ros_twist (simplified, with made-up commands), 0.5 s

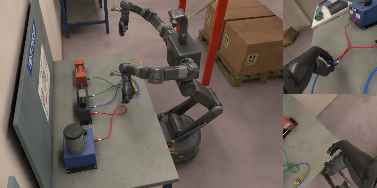R 388 -356 1113, 4 69 -72, 19 -72 -67, 31, tips 15 24 124, 24 70 126, 6 70 125, -10 40 66, -21 39 59. L 483 223 940, 20 4 -98, 17 -98 -1, 11, tips 14 -33 124, 23 -59 126, 6 -58 125, -10 -43 56, -22 -41 51. Base. Camera 687 1601 2264, -17 -72 -67, -98 22 1

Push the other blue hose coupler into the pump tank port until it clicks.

right_twist: {linear: {x: 0.001, y: 0.000, z: 0.000}, angular: {x: 0.00, y: 0.00, z: 0.00}}
right_gripper: {position: 0.031}
right_thumb: {thumb_x: 0.000, thumb_y: 0.000, thumb_z: 0.000}
right_index: {index_x: 0.000, index_y: 0.000, index_z: 0.000}
right_middle: {middle_x: 0.000, middle_y: 0.000, middle_z: 0.000}
right_ring: {ring_x: 0.000, ring_y: 0.000, ring_z: 0.000}
right_little: {little_x: 0.000, little_y: 0.000, little_z: 0.000}
left_twist: {linear: {x: 0.031, y: -0.006, z: -0.008}, angular: {x: 0.00, y: 0.01, z: -0.30}}
left_gripper: {position: 0.000}
left_thumb: {thumb_x: 0.000, thumb_y: 0.000, thumb_z: 0.000}
left_index: {index_x: 0.000, index_y: 0.000, index_z: 0.000}
left_middle: {middle_x: 0.000, middle_y: 0.000, middle_z: 0.000}
left_ring: {ring_x: 0.000, ring_y: 0.000, ring_z: 0.000}
left_little: {little_x: 0.000, little_y: 0.000, little_z: 0.000}
cmd_vel: {linear: {x: 0.000, y: 0.000}, angular: {z: 0.000}}
